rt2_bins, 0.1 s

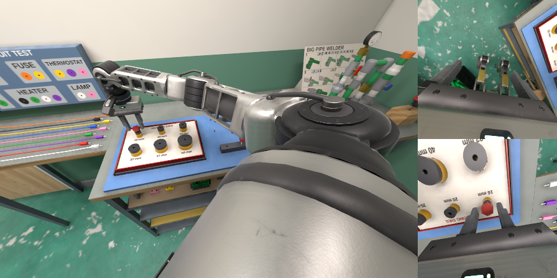R 588 -232 843, 0 0 -100, 65 76 0, 41. L 360 136 1057, 0 0 -100, 0 -100 0, 110. Base. Head -53 46. Camera 88 -65 1215, 42 -56 -72, -80 -60 0

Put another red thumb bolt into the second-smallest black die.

0 128 128 129 128 128 171 160 128 128 128 128 128 128 0 128 128 128 128 128
